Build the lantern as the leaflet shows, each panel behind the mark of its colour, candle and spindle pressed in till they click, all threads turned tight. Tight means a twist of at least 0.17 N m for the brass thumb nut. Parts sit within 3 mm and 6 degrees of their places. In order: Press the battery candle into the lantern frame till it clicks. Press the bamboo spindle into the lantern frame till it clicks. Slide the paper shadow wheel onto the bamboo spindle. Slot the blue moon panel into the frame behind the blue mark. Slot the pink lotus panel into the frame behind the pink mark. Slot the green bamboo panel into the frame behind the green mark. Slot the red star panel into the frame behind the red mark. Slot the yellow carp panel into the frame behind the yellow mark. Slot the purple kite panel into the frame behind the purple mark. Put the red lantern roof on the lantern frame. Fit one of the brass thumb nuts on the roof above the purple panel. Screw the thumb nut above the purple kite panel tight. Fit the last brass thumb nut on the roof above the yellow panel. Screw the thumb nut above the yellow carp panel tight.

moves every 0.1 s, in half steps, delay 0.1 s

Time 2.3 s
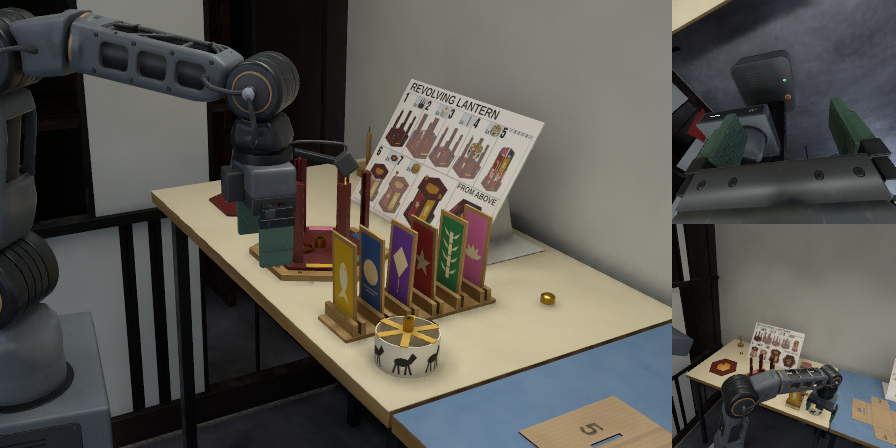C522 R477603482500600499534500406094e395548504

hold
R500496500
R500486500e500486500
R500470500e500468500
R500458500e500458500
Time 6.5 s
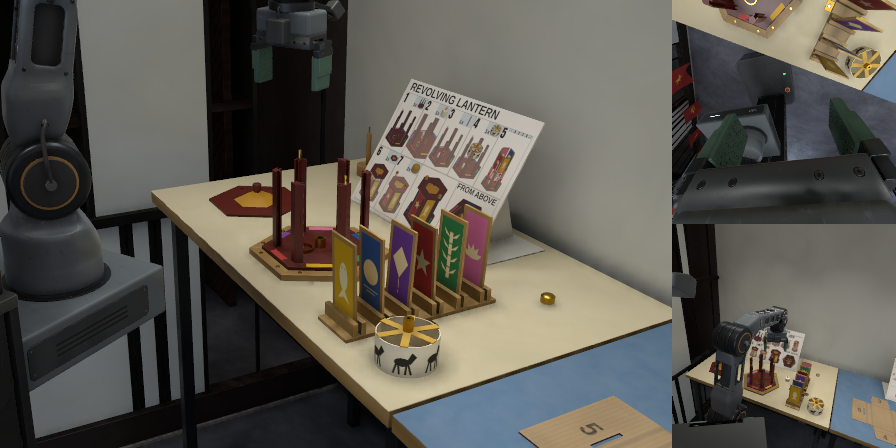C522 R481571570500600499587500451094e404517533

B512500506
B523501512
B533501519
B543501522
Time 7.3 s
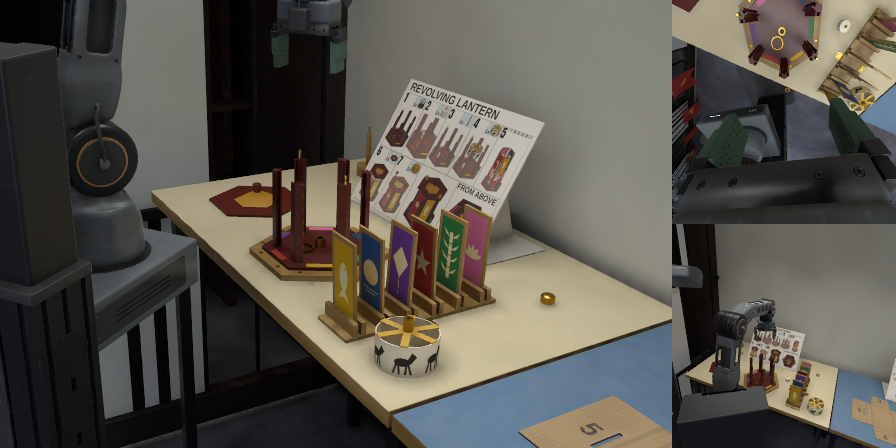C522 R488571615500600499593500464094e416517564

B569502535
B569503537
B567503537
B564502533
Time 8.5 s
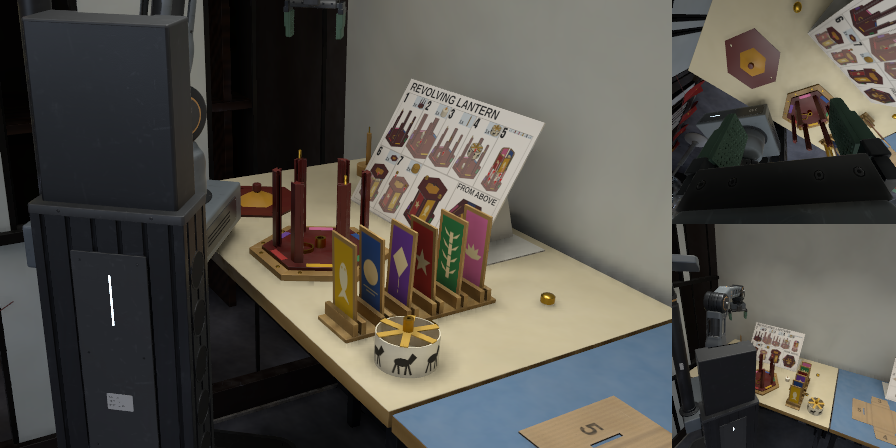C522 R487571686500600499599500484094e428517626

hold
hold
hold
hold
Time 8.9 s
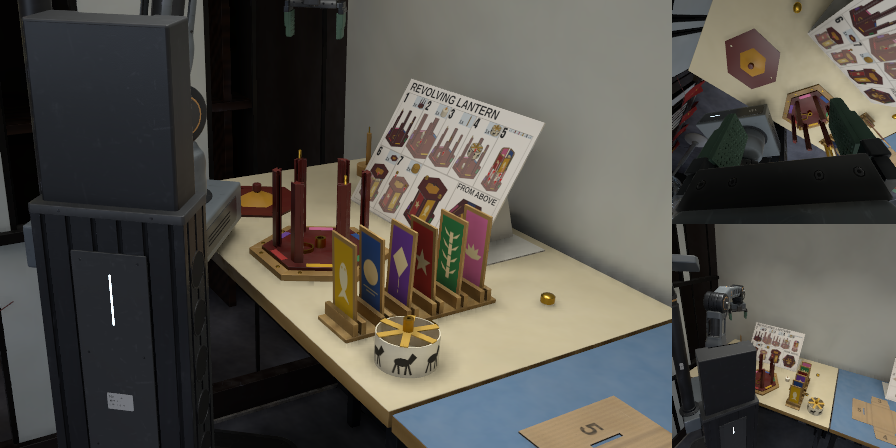C522 R487571686500600499599500484094e428517625

hold
hold
hold
R504502497500500500460 B500500500
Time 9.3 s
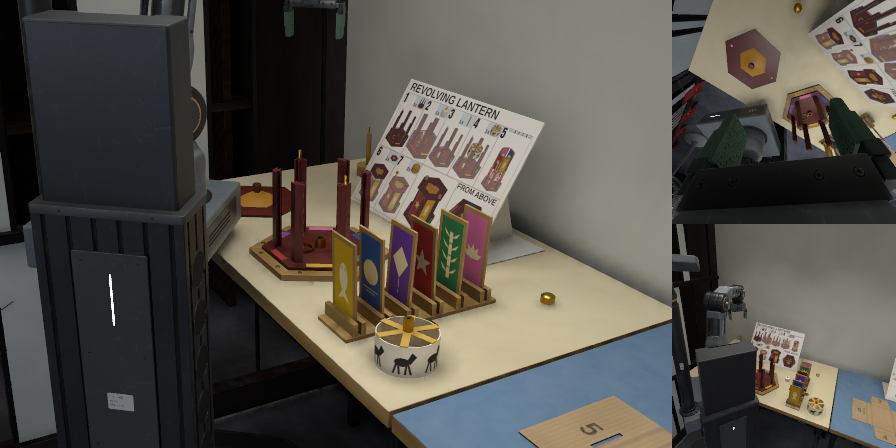C522 R487571686500600499599500484094e428517625

R517514481498504500460
R534528462498508500460
R549540443496512501500
R559546433496514501500
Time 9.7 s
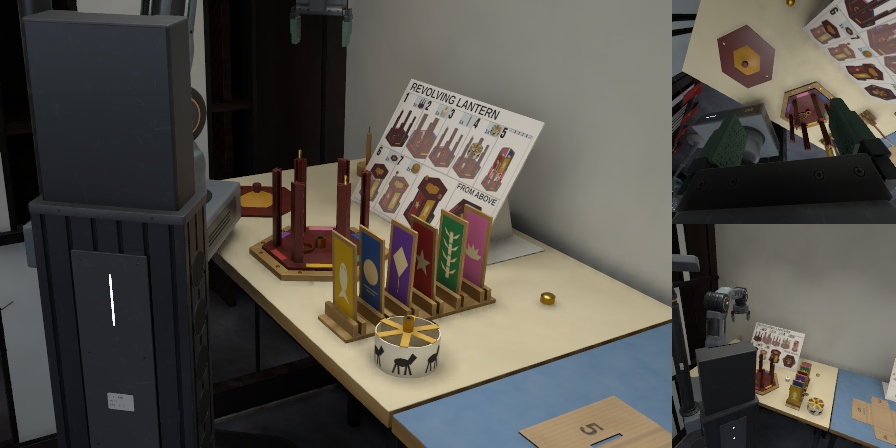C522 R493577679500600498598500479088e429517625

R562550428494516501460
R562552426494516501500
R560552424494516501500
R559550422494516499500
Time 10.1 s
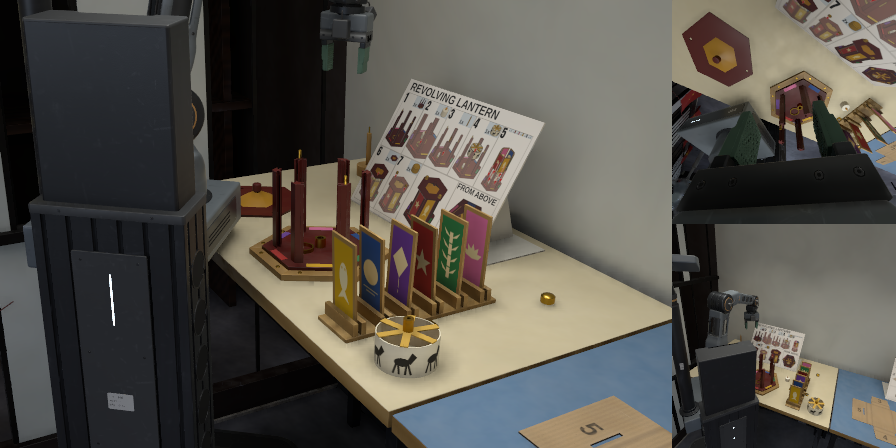C522 R507589661497600494594501466048e435518626

R555552421494514499500
R551552420494514501500
R548552418496516501500
R548552416496516501500
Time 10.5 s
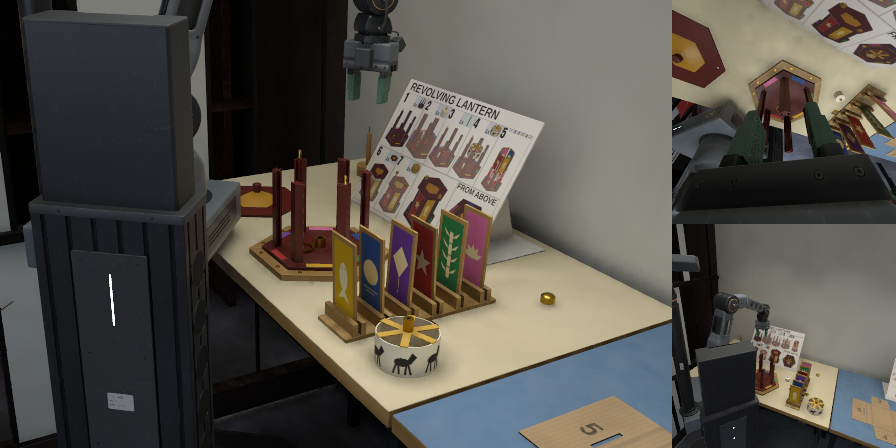C522 R518600643495600492590500456048e443520625

R544552413494516501500
R539552412494516501500
R537550412494516501500
R533550411494516503500
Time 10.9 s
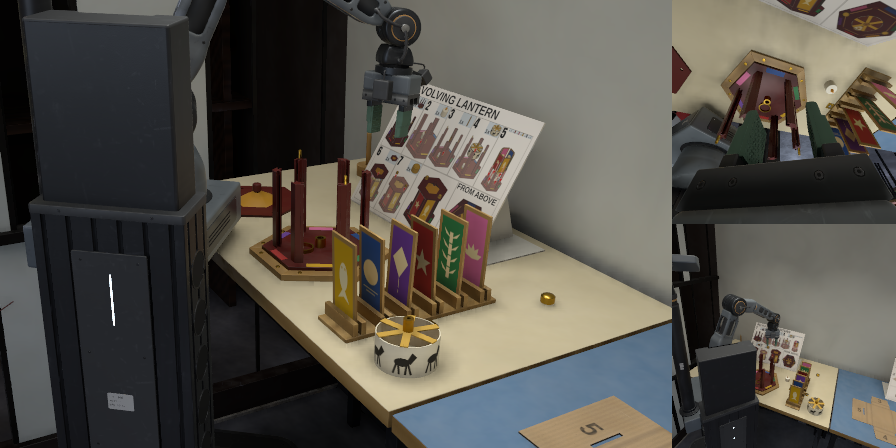C522 R525610626493599489585500447048e453523622

R531552409494514503500
R528552408494514501500
R524554408496516501500
R523558411496516503500
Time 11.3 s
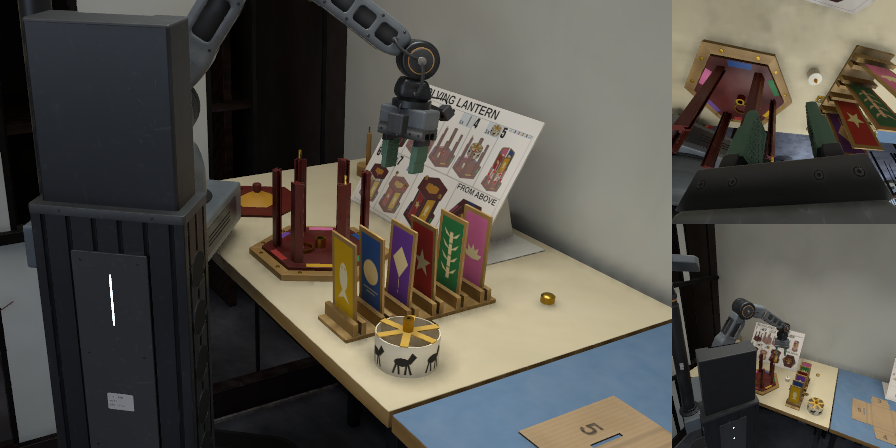C522 R530622607489599487578500437048e463528616

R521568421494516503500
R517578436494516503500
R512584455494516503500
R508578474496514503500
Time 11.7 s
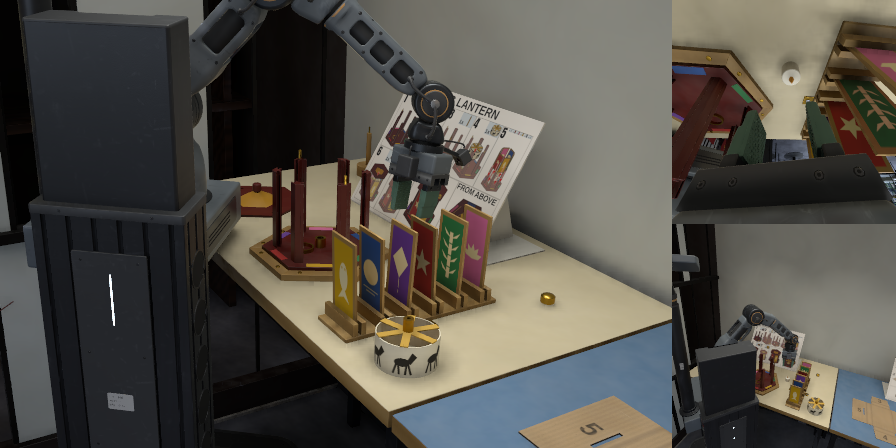C522 R533638592485598486570501428048e474537610

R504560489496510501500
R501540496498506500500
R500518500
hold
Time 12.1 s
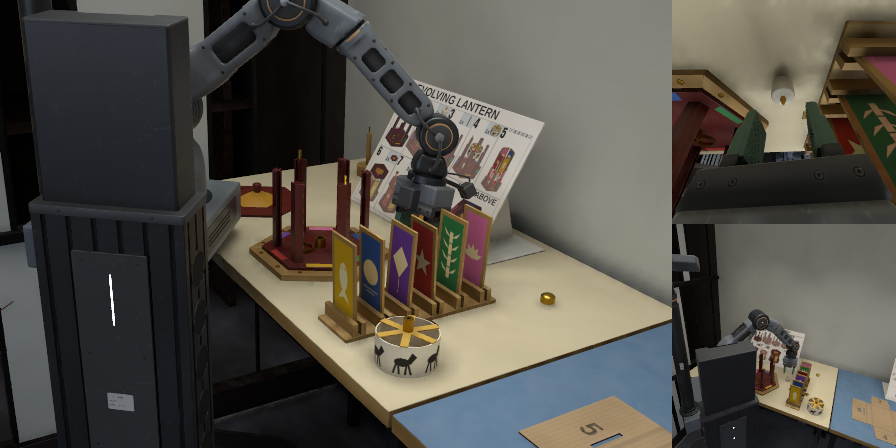C522 R534647591483597485566500425048e479543608

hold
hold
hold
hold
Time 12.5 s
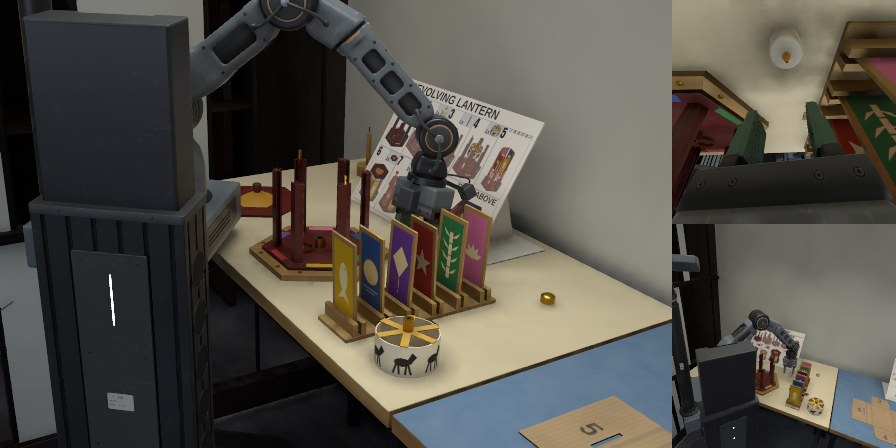C522 R534647591483597485566500425048e479542609

hold
hold
R507472505506506491500
R519446513515514481500
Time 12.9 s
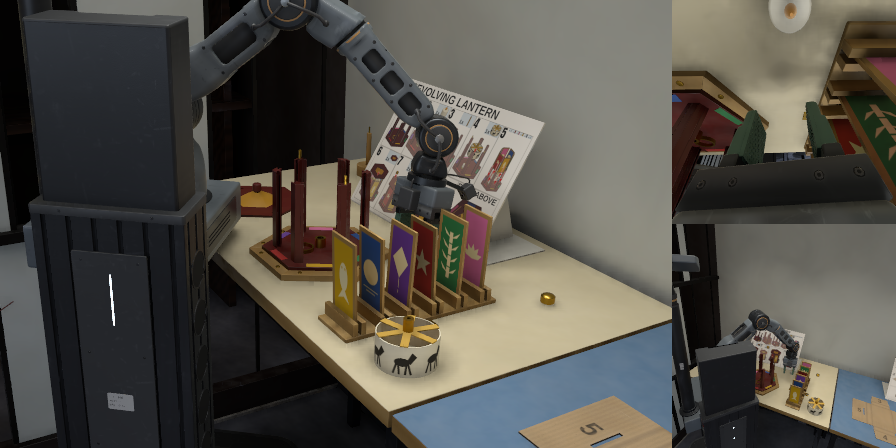C522 R535643592487599489564500423048e477541608

R547446526522520474500
R574470540525524469500
R576510539524524465500
R558544530521522468500
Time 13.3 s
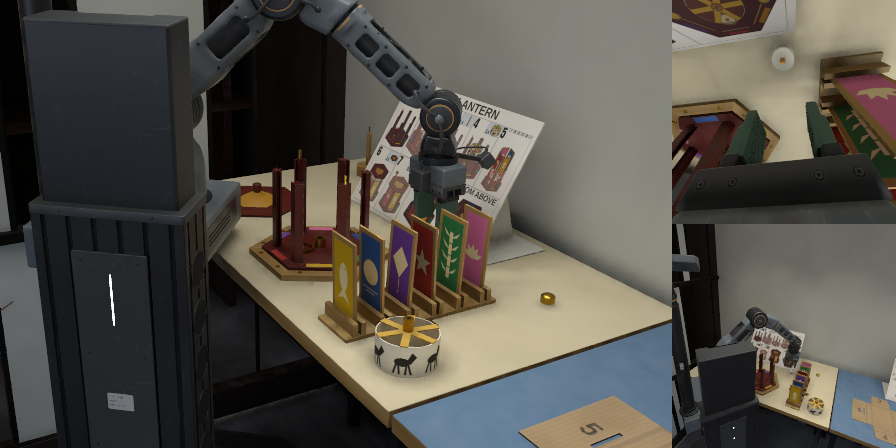C522 R548640599510599506550500413048e476539608

R533550514514516475500
R513540506507510484500
R502522500
hold
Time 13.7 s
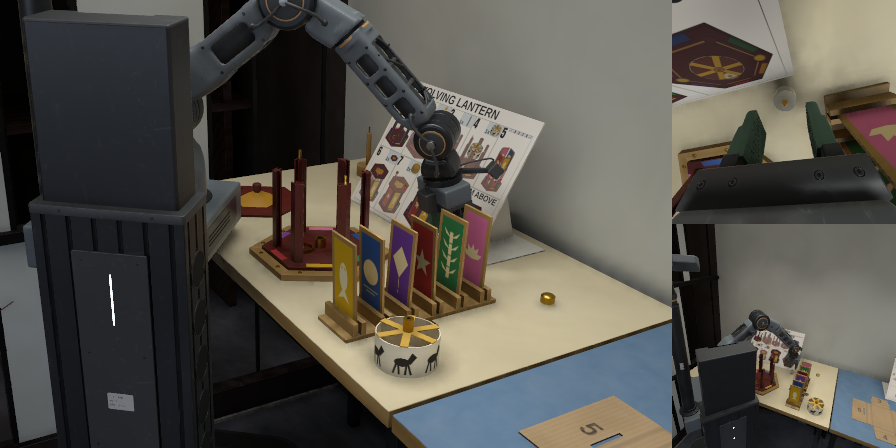C522 R552647600520598509544500410048e479542607

hold
hold
R498526502
R498550502
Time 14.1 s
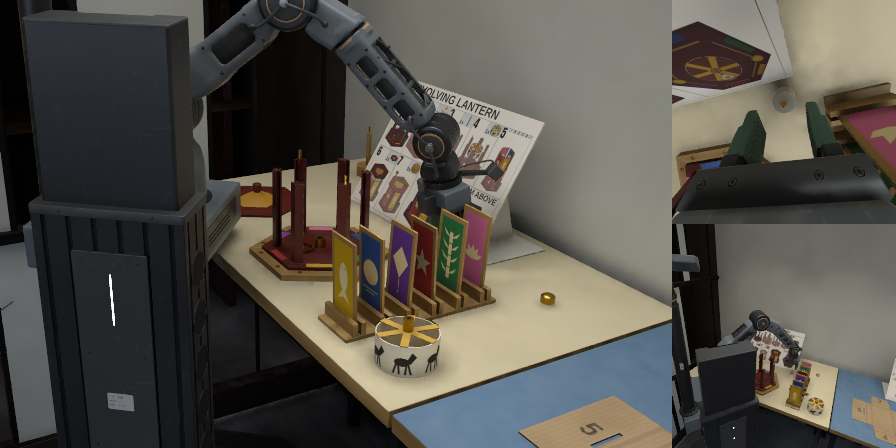C522 R551651600520598510544500410048e479543607

R500554502502500500500
R500544500
R500534500
R500526500
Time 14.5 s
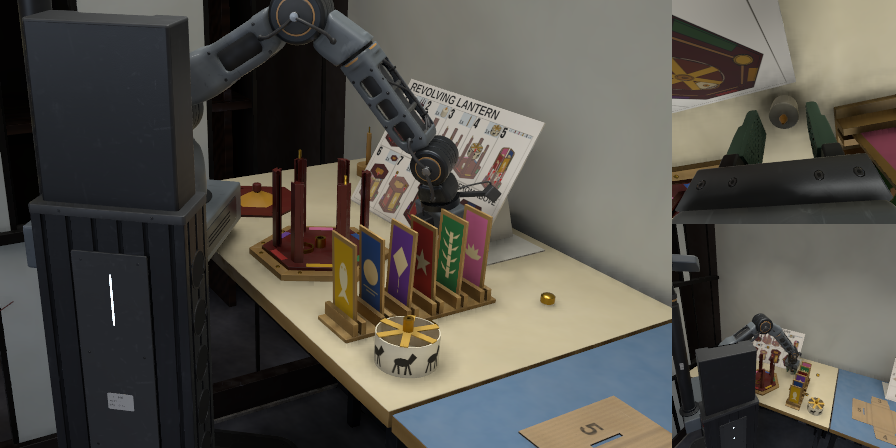C522 R552660600520597510544500410048e484549606

R500514500
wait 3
R500500500500500500460
R500500500500500500460
R500500500500500500460
hold
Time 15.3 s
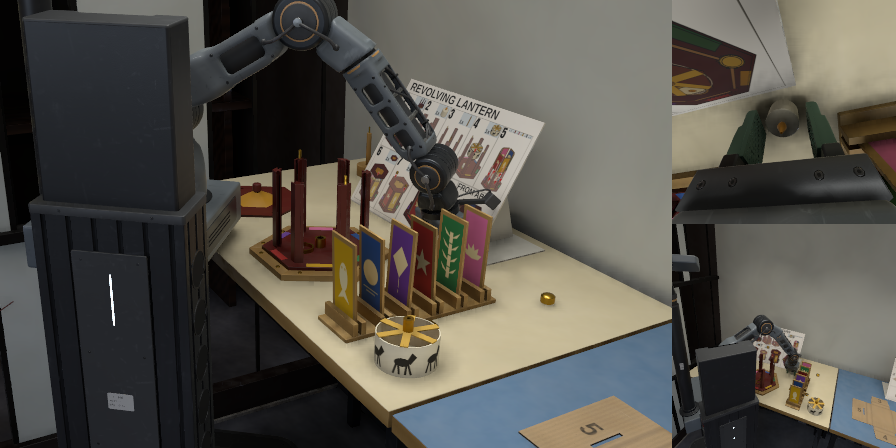C522 R551661600520597510544500410048e484550606

hold
R500498500500500500460
hold
hold
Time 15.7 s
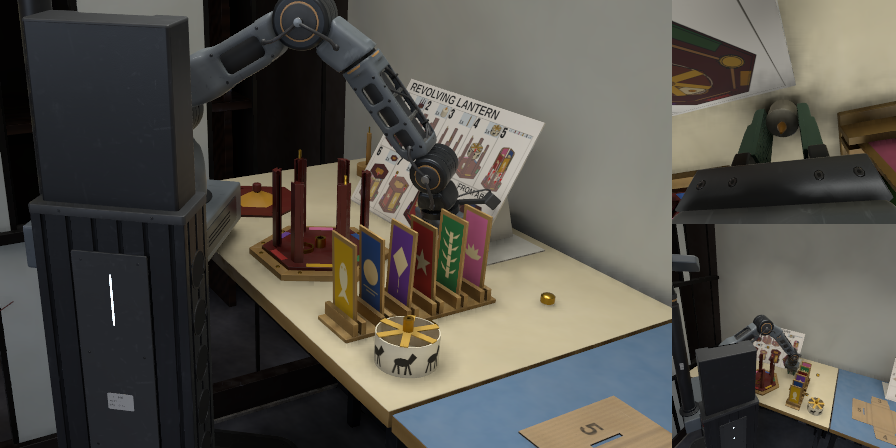C522 R551661600520597510544500410030e484550606

R500484500500506500500
R500456500500516500500
R498428500500532500500
R496408499500552500500
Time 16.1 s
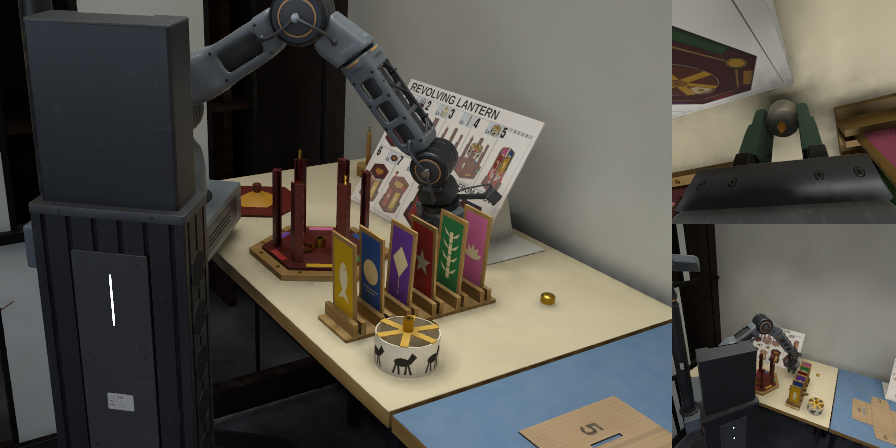C522 R551655600521597509537500407030e480545607

R491402495500564500500
R483404493500568502500
R474410490500568502500
R464416490500568502500
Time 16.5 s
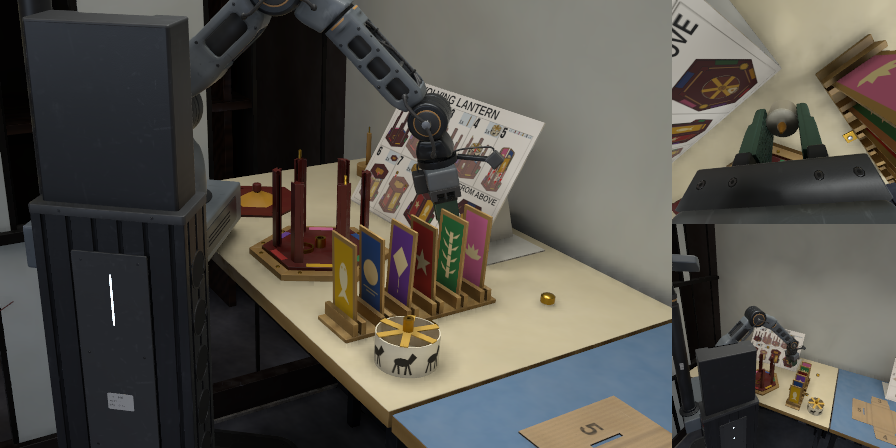C522 R548632599522597497485500401030e469533611

R449426487500568500500
R432436484500568500500
R418446482500568502500
R408452486500570502500
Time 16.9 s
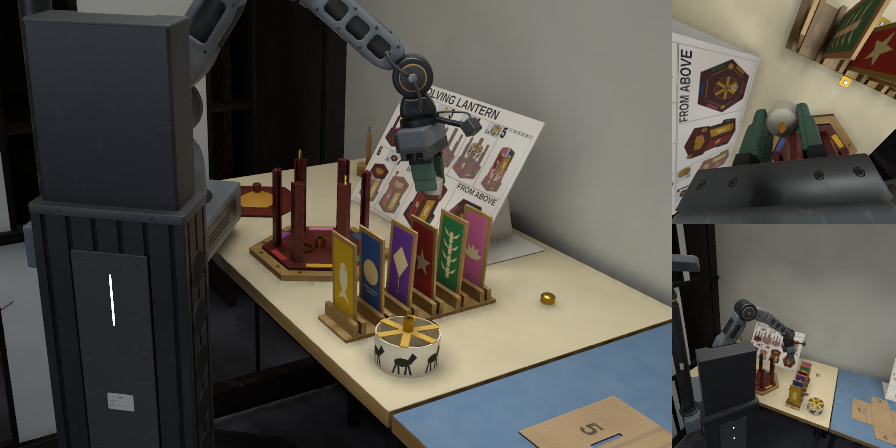C522 R537619596519597488444500417030e454523613

R405456492500570502500
R405458503500568502500
R407458512500568502500
R406456521500568502500
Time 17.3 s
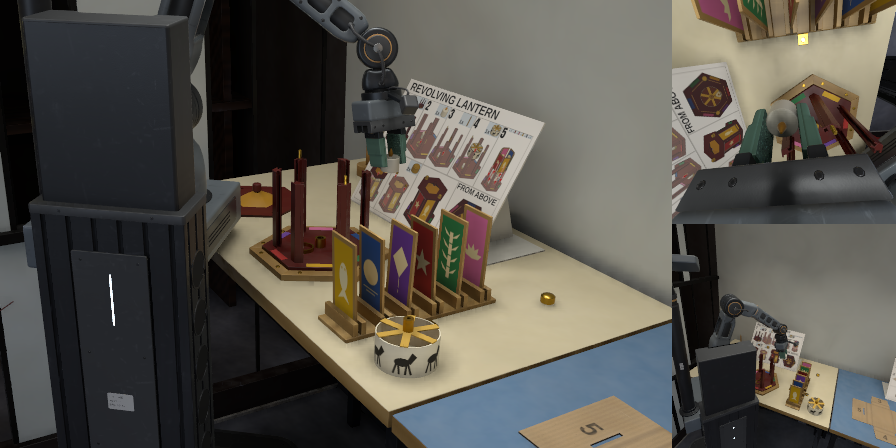C522 R514608596509597479408500460030e436518616

R408456531500568502500
R411460538502568502500
R420474541502568502500
R431494537500570502500
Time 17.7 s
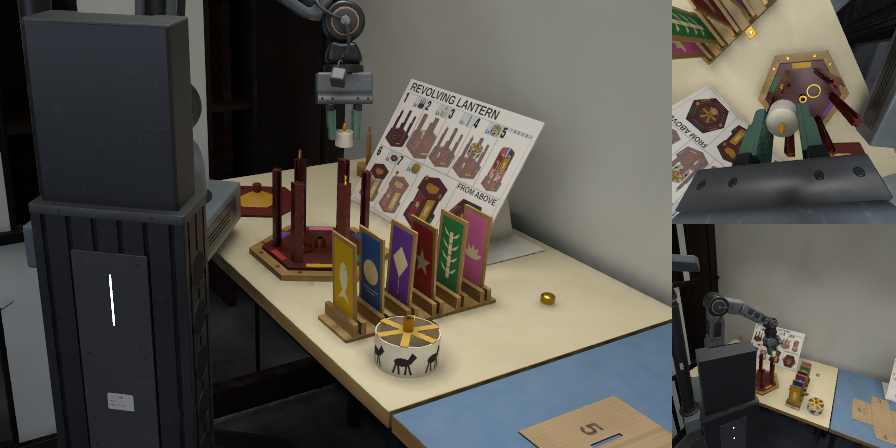C522 R498600603500597477400501503030e419516618

R447520532500570502500
R462544525502568502500
R475564517502568502500
R484578511500568500500
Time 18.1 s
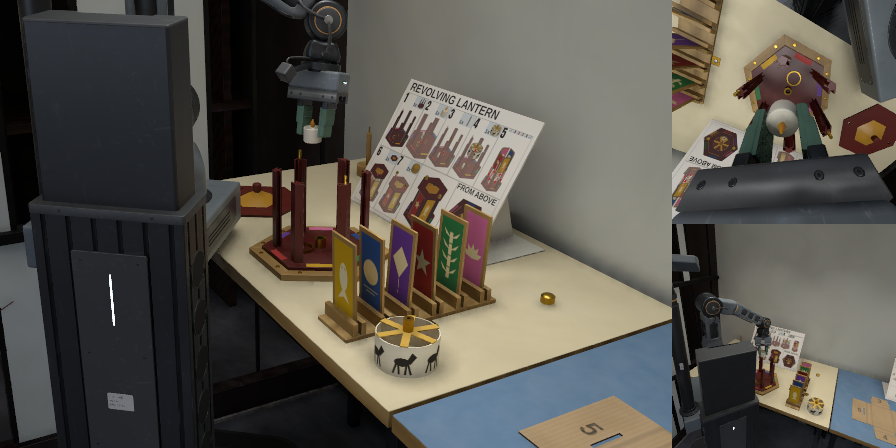C522 R487606609489597481414500551030e420516618

R491582506500554500500
R496576503500532500500
R498562502500514500500
R500546502
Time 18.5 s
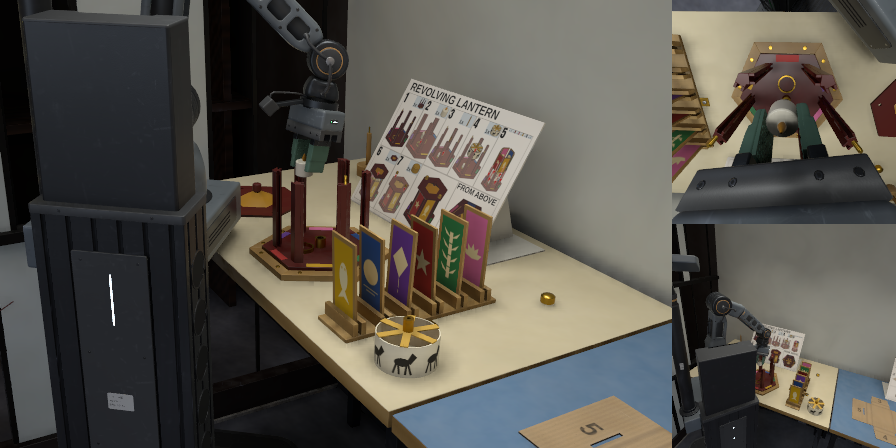C522 R485622610482597485436500577030e432517618

R500528500
hold
hold
hold
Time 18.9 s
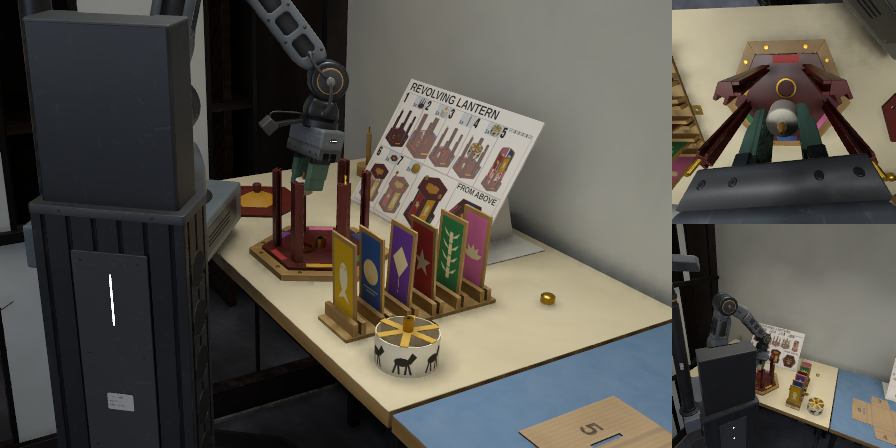C522 R485627610482597486436500577030e435517618

hold
R500524502
R500548502498500500500
R502560502
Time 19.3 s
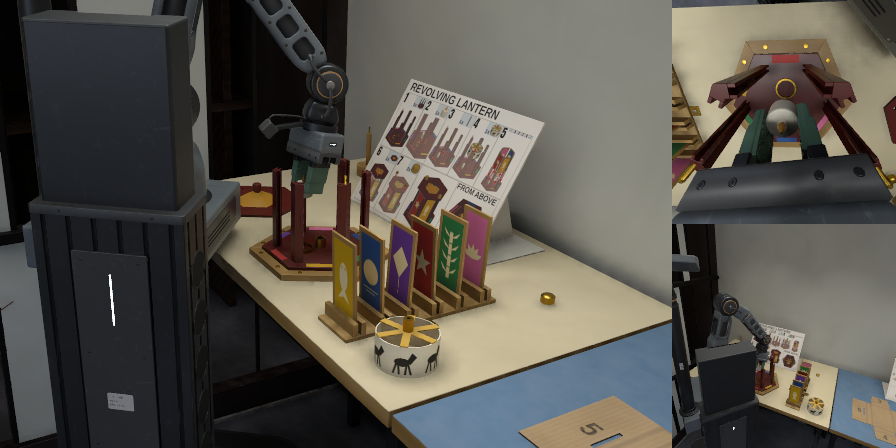C522 R485632610482597485436500577030e440518618

R502560500498500500500
R500558500
R500554500
R500546500
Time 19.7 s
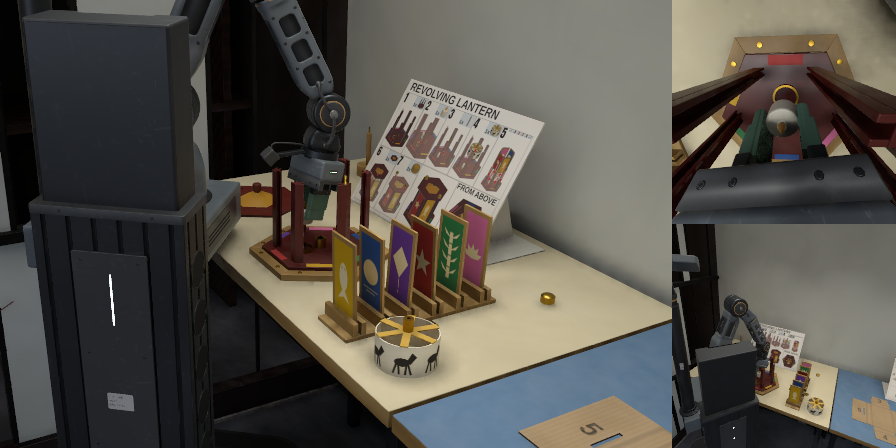C522 R485645610482597484436500577030e452523618

R500536500
R500528500
R500522500
R500514500
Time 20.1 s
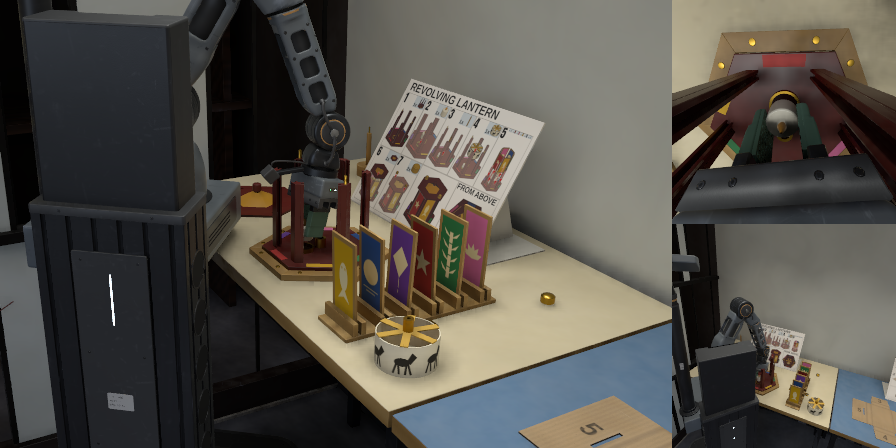C522 R485652610482597484436501577030e459526618

R500504500
hold
hold
R500506500498500502500
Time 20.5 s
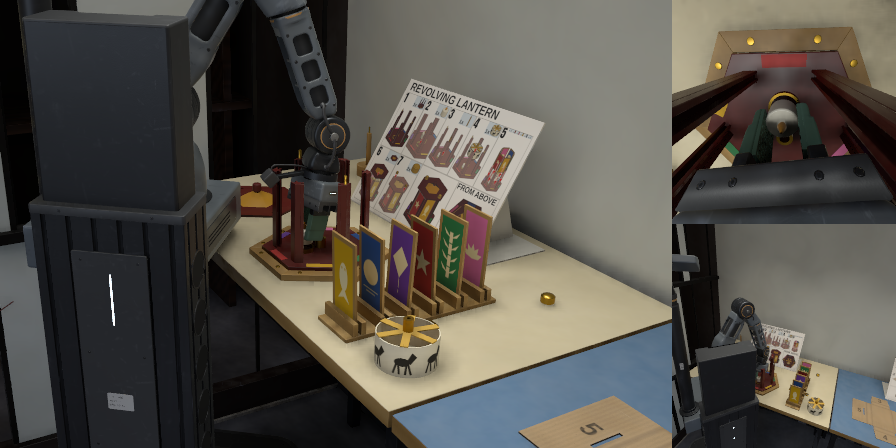C522 R485652610482597484436501577030e459526618

R498512500499500504500
R498514500
R500512498
R502508498
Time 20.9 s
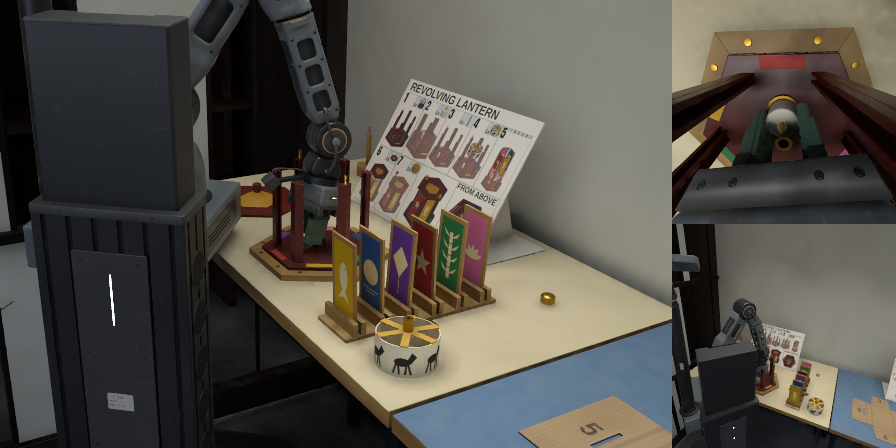C522 R485655610480597484436500577030e462528618

R502506500
R500506500498500500500
hold
hold
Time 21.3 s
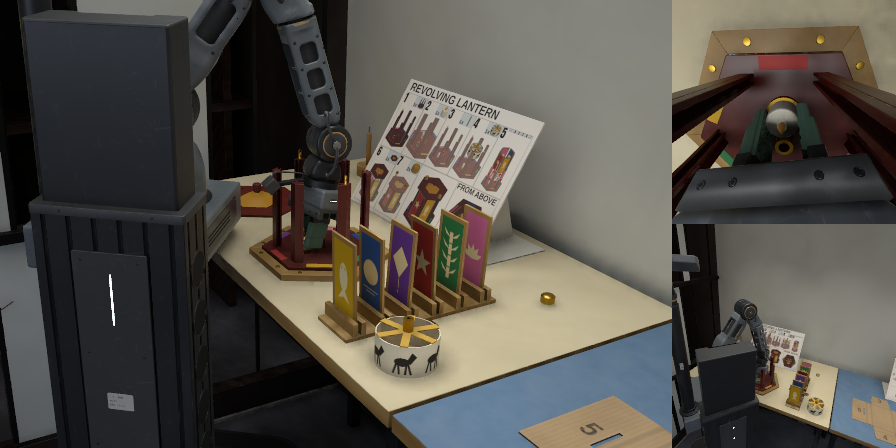C522 R485656610480596483436500577030e464529618

R500508500
R500516500
R500522500
R500526500
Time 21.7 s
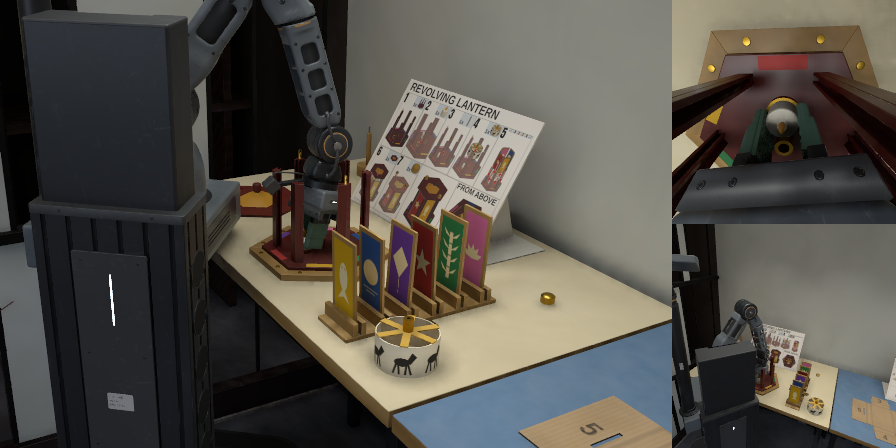C522 R485656610480597483436500577030e464529618

R500528500500500500500
R500526500
R500520500
R500514500
R500508500
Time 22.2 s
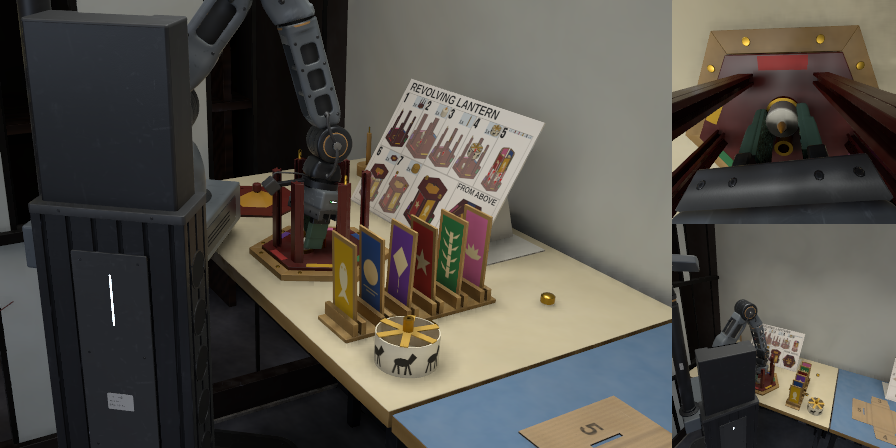C522 R485656610480597483436500577030e464529618

R500504500
hold
hold
R500500500
R500496500
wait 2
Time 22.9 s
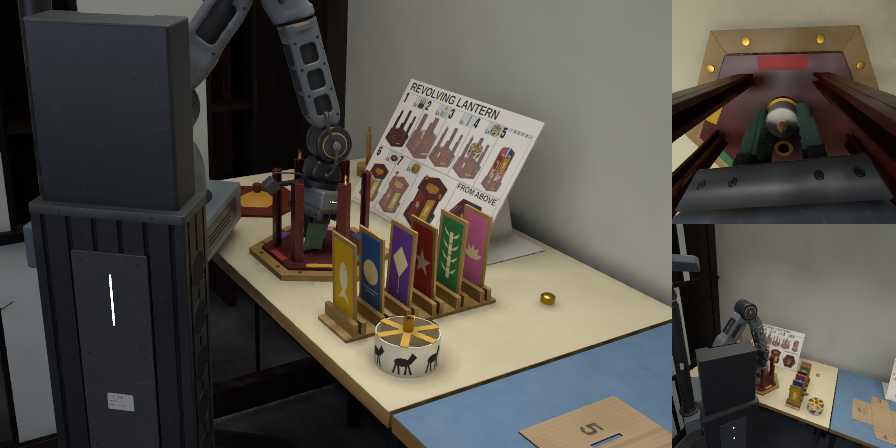C522 R485656610480597483436500577030e464529618

hold
R500498500500500500510
hold
R500482500
R500452500
R500424500
R498402500500500500490
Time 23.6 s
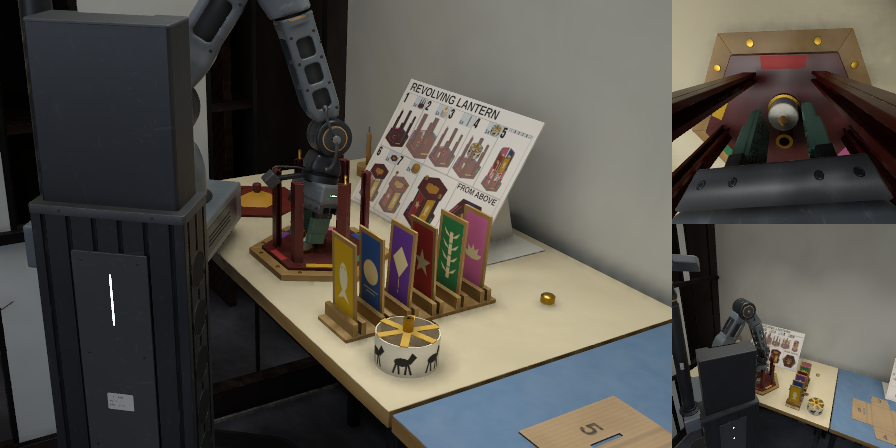C522 R485647610480597483436500577040e454524618

R498392500
R498388500
R501388504500498500500
R504390509502492500500
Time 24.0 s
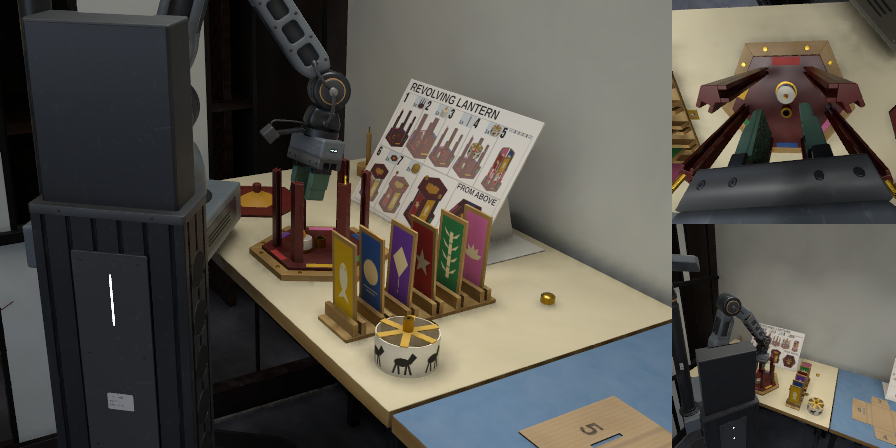C522 R485623610481597483436501577030e432517618

R508408531504484499500
R516438566504476497500
R525472595504474497500
R527496609506476497500
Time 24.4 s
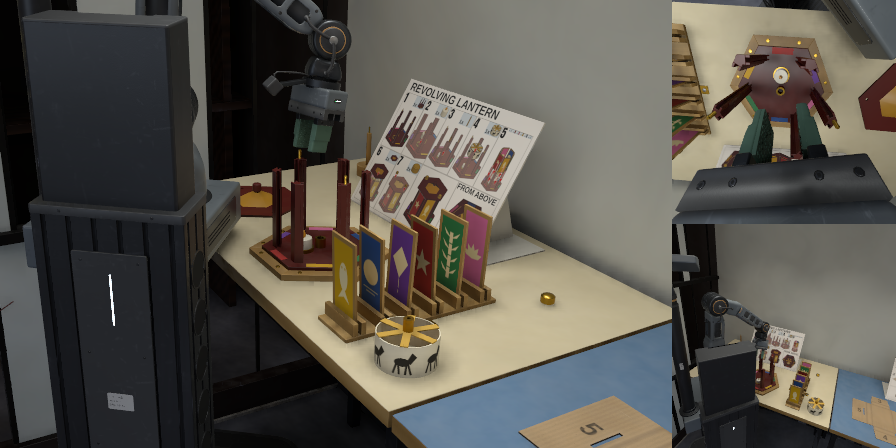C522 R489609623486598483425501566030e424516619

R528510611506478497500
R528514611506478497500
R528514611506480497500
R528514613508480497500
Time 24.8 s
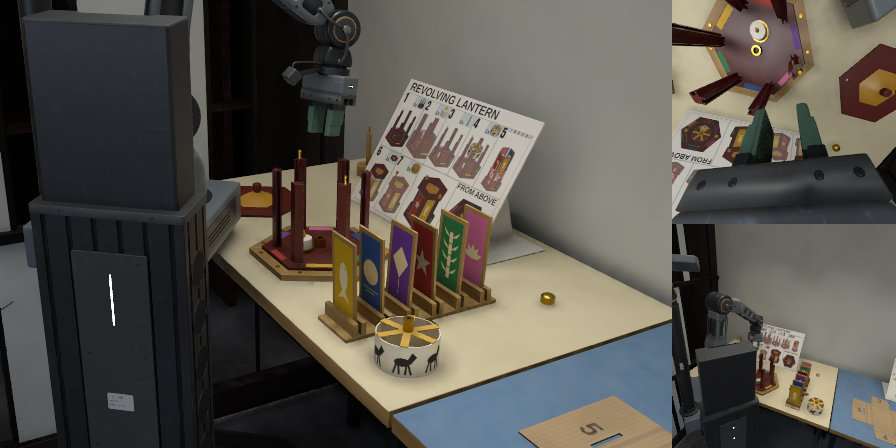C522 R494610643490598484416500555030e433517624

R528514611508478497500
R528514613506478497500
R528514613506478499500
R528514613508478499500
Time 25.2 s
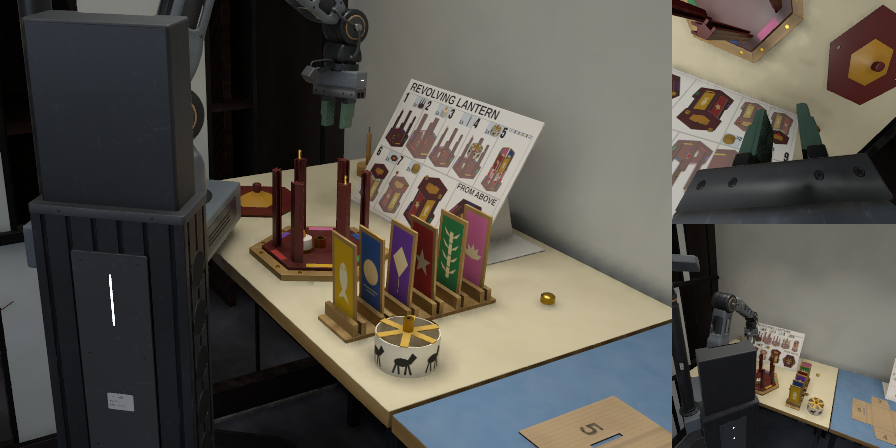C522 R501613667494599487409500541030e444521634

R528514611508478497500
R526514613506478497500
R526516613506480499500
R528516613508480499500
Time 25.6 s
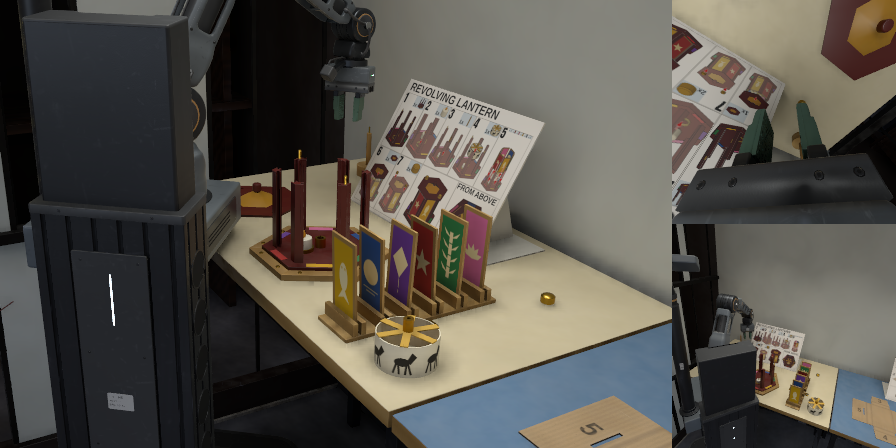C522 R507616693498600490403500524030e452528647

R528514613508478499500
R528514613508478499500
R528516613506478499500
R528516611506478499500
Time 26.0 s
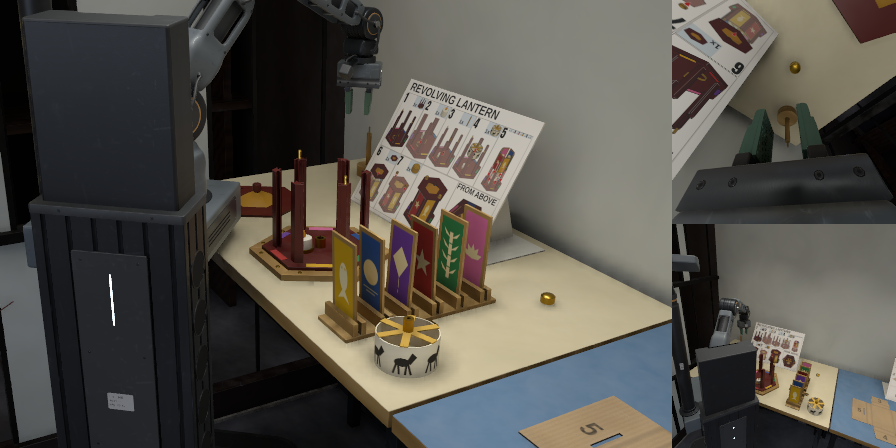C522 R513618714499600494401500511030e459541660

R525518607508478499500
R521522596508480501500
R516528570506484501500
R511534539504488499500
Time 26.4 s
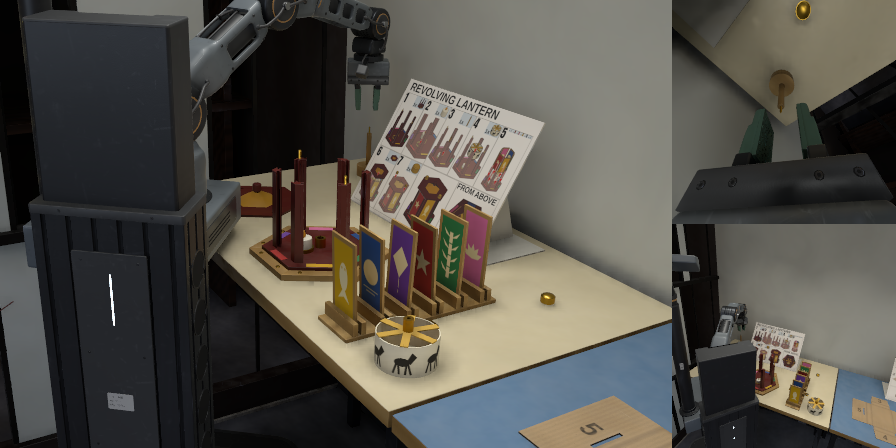C522 R518621735500600499400500496030e465559672

R505528515502492500500
R503514504
hold
hold
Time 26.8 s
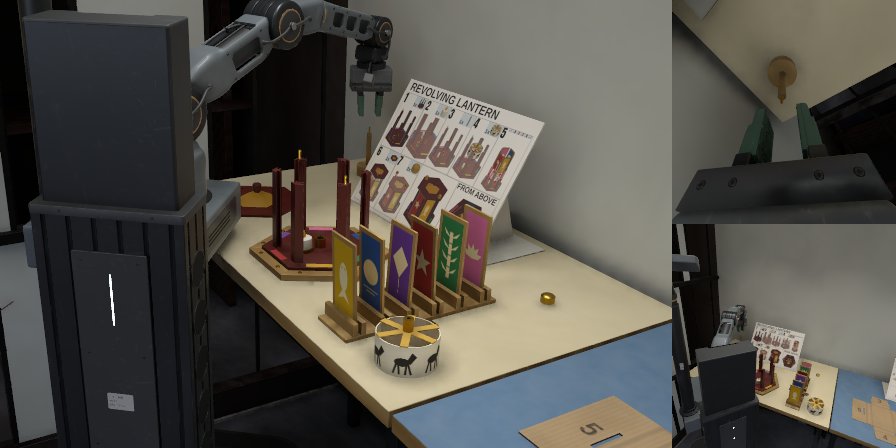C522 R519626738500600500400500491030e466562674

hold
R502520498500500498500
R503538495
R504542497
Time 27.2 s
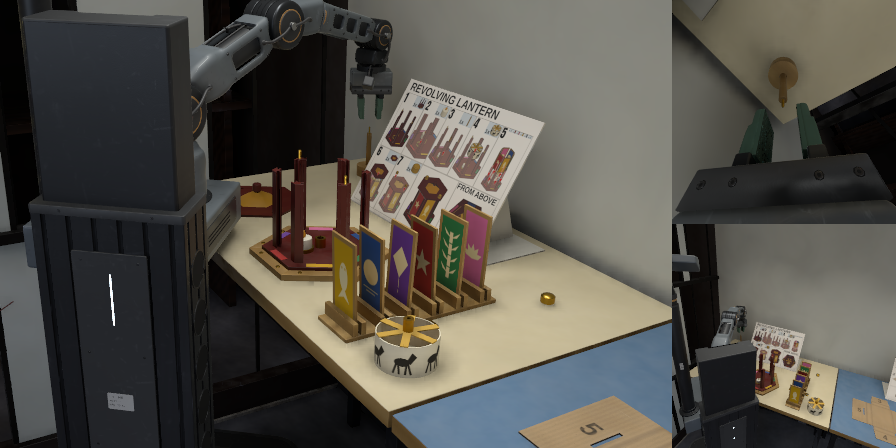C522 R519631738500600499400500491030e466563674

R502534500502500500500
R500528500
R500522500
R500512500
